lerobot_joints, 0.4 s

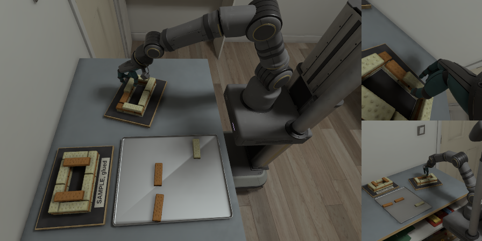R joints -18 28 -25 92 3 26 14, 603 -28 60, 2 0 -100, 96 -29 2, 19, tips 13 17 105, 13 62 106, 5 36 61. Torso joints 469. Base. Camera 472 525 631, -9 -54 -83, -100 7 6
{"j1.pos": -18.4, "j2.pos": 27.8, "j3.pos": -25.0, "j4.pos": 91.9, "j5.pos": 3.2, "j6.pos": 25.6, "j7.pos": 14.4, "grip.pos": 24, "thumb_x.pos": 12.7, "thumb_y.pos": 17.0, "thumb_z.pos": 104.7, "index_x.pos": 12.5, "index_y.pos": 61.6, "index_z.pos": 105.7, "middle_x.pos": 5.1, "middle_y.pos": 36.4, "middle_z.pos": 60.8, "t1.pos": 469.5, "forward.pos": 0.0, "left.pos": 0.0, "turn_left.pos": 0.0}

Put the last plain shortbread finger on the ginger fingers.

{"j1.pos": -31.4, "j2.pos": 20.3, "j3.pos": -29.8, "j4.pos": 96.0, "j5.pos": -5.1, "j6.pos": 30.2, "j7.pos": 24.4, "grip.pos": 24, "thumb_x.pos": 12.9, "thumb_y.pos": 16.8, "thumb_z.pos": 104.8, "index_x.pos": 12.5, "index_y.pos": 61.2, "index_z.pos": 105.7, "middle_x.pos": 5.1, "middle_y.pos": 36.5, "middle_z.pos": 61.5, "t1.pos": 469.5, "forward.pos": 0.0, "left.pos": 0.0, "turn_left.pos": 0.0}
